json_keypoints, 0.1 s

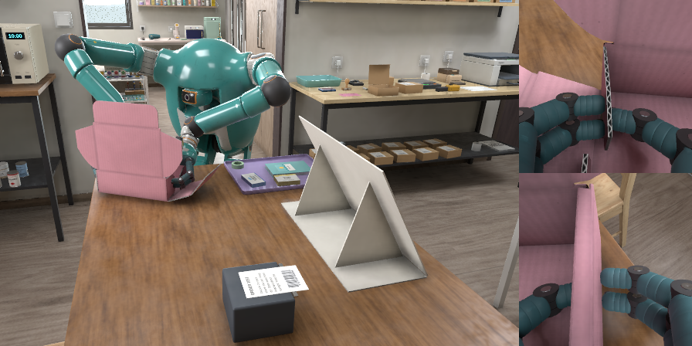R 583 -162 19, 68 -3 -73, -4 -100 1, 10, tips 0 -24 130, 12 4 131, -12 4 132. L 598 66 40, 84 -2 -54, -2 -100 1, 0, tips 0 9 129, 12 -7 131, -12 -6 131. Base. Camera 1648 544 545, -91 -18 -38, -20 98 2
{"right": {"points": [500.9, -158.3, 106.9, 583.4, -146.8, 19.2, 582.3, -177.1, 19.4], "thumb": [0.0, -23.9, 129.9], "index": [11.5, 3.6, 131.3], "middle": [-11.5, 3.5, 132.0]}, "left": {"points": [496.9, 68.4, 105.2, 597.7, 55.8, 40.4, 598.0, 75.8, 40.2], "thumb": [0.0, 8.5, 129.2], "index": [11.5, -7.3, 130.5], "middle": [-11.5, -6.4, 130.7]}, "base": [0.0, 0.0, 0.000]}

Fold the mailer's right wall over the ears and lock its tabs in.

{"right": {"points": [501.4, -155.5, 106.6, 584.7, -136.6, 19.1, 582.6, -183.7, 19.6], "thumb": [0.0, -25.9, 128.9], "index": [11.5, 19.6, 129.3], "middle": [-11.5, 19.5, 130.0]}, "left": {"points": [495.3, 66.8, 104.8, 595.9, 53.0, 40.0, 596.5, 72.9, 39.8], "thumb": [0.0, -4.9, 119.3], "index": [11.5, 8.1, 120.3], "middle": [-11.5, 4.6, 123.9]}}
